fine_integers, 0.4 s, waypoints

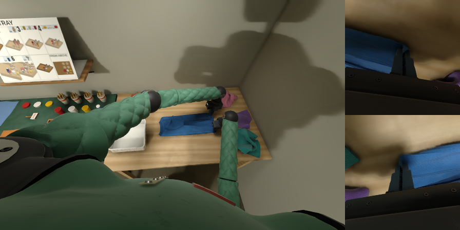R 646 -187 801, 12 17 -98, -36 93 11, 4. L 768 -142 801, -20 4 -98, 32 -94 -11, 3. Base. Camera 132 14 1678, 53 13 -84, 23 -97 0
64557,-18748,80060,-5340,29335,2129,350,76806,-14207,80136,-30055,-5176,2929,331,0,0,0

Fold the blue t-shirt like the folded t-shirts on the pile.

64143,-17522,84084,-5430,29325,2246,0,76373,-13016,84278,-30016,-5214,2915,0,3,-7,-5
